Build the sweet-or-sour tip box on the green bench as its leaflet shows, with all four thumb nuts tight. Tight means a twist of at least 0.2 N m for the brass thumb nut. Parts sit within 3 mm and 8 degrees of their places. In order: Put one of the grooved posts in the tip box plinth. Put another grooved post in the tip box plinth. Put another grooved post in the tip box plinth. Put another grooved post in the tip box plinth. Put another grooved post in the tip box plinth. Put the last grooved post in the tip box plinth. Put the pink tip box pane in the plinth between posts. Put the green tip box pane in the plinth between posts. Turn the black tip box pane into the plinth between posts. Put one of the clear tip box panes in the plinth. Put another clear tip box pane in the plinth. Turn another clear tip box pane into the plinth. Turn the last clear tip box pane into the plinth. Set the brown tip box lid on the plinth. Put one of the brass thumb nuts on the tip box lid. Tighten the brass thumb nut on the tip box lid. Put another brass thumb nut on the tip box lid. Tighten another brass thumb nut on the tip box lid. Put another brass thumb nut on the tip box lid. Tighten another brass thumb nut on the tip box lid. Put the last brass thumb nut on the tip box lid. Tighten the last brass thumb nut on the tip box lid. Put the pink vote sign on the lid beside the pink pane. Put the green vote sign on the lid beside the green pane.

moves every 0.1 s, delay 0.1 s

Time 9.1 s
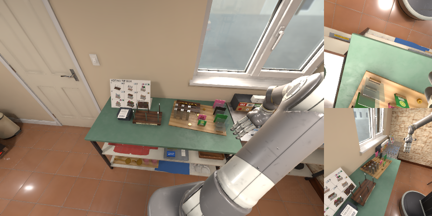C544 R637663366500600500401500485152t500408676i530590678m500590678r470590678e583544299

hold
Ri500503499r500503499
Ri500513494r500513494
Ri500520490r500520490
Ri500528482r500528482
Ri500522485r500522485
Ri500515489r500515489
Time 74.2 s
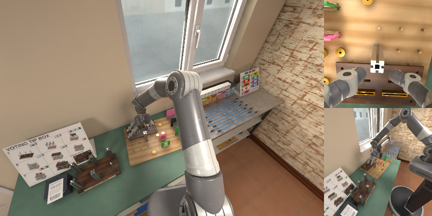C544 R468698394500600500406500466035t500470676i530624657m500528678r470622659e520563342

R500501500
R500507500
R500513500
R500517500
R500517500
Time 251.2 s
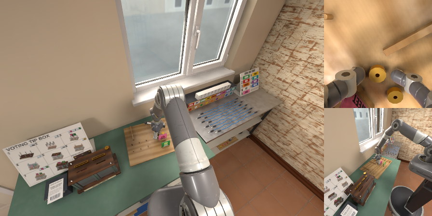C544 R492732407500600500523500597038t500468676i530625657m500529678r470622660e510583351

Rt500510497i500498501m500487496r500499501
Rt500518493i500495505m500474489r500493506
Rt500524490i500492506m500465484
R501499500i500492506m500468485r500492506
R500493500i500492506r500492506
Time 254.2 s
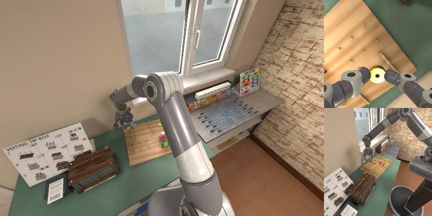C544 R438683387499600500406499534019t500477675i530595676m500519676r470595676e501560333

R464496477499471500500
R464497476499471500500
R464498476500470501500
R464499476500470501500
R464500475500471501500
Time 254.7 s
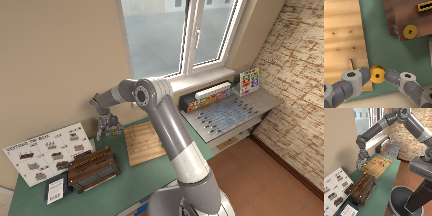C544 R418681374499600499403499477019t500477675i530595676m500519676r470595676e493564332

R463501474500471500500
R463502473500471500500
R462502472500470501500
R461502471500470501500
R460503470501471501500
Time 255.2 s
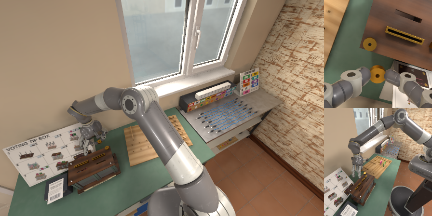C544 R397682360500600498432498427019t500477675i530595676m500519676r470595676e482571329

R458504469501471500500
R455504467500471500500
R454504466500472501500
R459505469500476501500
R465504474500481501500
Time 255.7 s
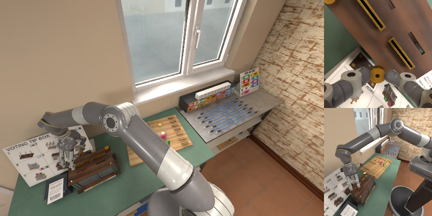C544 R371684340500600498486498401019t500477675i530595676m500519676r470595676e461588319

R474504481501488501500
R482505487501493500500
R490508493500496500500
R496511498
R500507501
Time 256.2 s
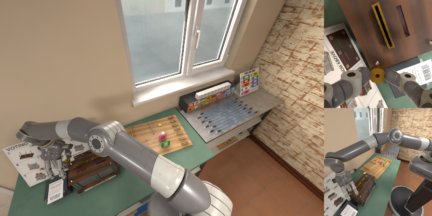C544 R360688332501600498504498400019t500477675i530595676m500519676r470595676e453598312

R501502500
hold
hold
R500506500500500501500
R500513500
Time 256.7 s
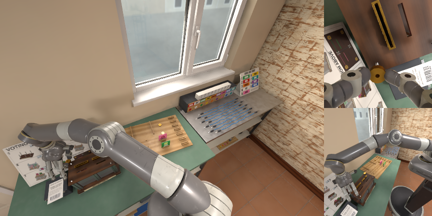C544 R359690332500600499504499400019t500477675i530595676m500519676r470595676e453598313

R501515500
R500512500
R500506500
hold
hold
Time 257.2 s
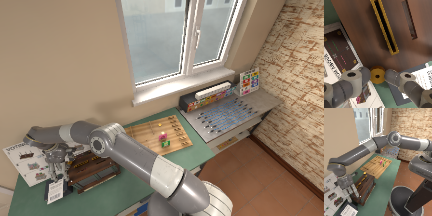C544 R359695332500600499504499400019t500477674i530595676m500519676r470595676e453600313

hold
hold
R500500500500519500500
R500501500500538500500e500499500
R500501500500543500500
R500500500500543500500
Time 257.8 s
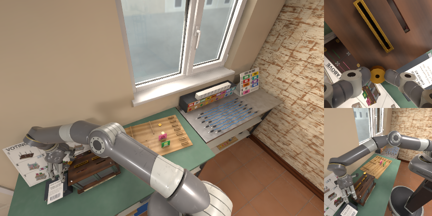C544 R359695332499600499475499403019t500477674i530595676m500519676r470595676e453600313

R500500500500543500500
R500500500500544500500
R500500500500544500500
R500501500500543500500
R500500501499543500500e499500499
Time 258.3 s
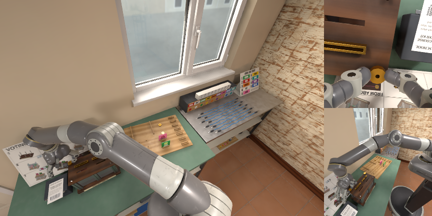C544 R359695332499600500411499455019t500477674i530595676m500519676r470595676e452598311

R500500501499540500500
R500501501500524500500
R500500500501508500500
R500500500500501500500
hold
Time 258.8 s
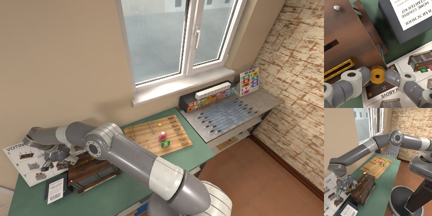C544 R359695332499600500400499509019t500477674i530595676m500519676r470595676e452597310

hold
Rt500516494m500476490
Rt500506498m500492497
Rt500499500m500501500
Rt500498500m500502500
Rt500497500m500502500
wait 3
R501499500t500499500i500512494m500502500r500512494
R501495500t500498501i500517491m500503501r500520489
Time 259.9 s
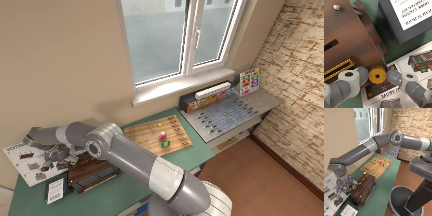C544 R359696332499600500400499508026t500474675i530595676m500523677r470595676e452597310

R500491500500500499500i500520487m500503501r500520488
R500490500t500498501i500516489m500503501r500516489
R501492500i500513490r500511491
R501494500i500509493r500508493
R501498500i500505495r500505496
